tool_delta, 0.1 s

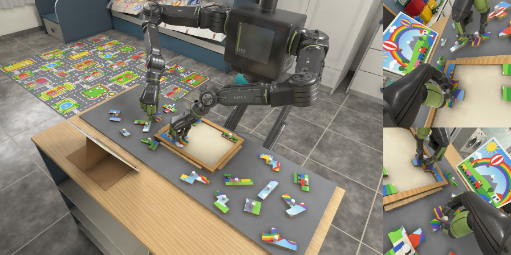R -147 698 909, 0 100 -1, -17 -1 -99, 18, tips 15 31 124, 24 65 125, 6 63 125, -10 40 66, -21 39 59. L -26 691 757, 0 100 -1, 100 0 3, 5, tips 15 -36 125, 23 -55 125, 6 -57 125, -10 -40 64, -22 -40 57. Base. Camera 732, 2 65 76, 100 -3 0

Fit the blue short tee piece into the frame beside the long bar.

R500500500500500500499i500498500r500500501l500500501 L500500500500500500495t500497499i500501500m500501499r500500501l500500500
